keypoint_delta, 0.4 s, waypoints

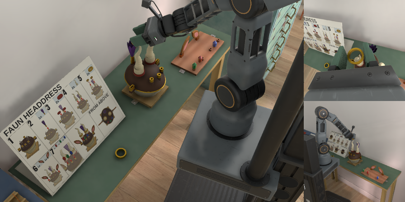R -54 824 962, -86 50 14, 16 0 99, 42. Base. Camera 1152, 0 78 63, 100 0 0

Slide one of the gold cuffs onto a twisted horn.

R502565500501501510498501491 B500500500
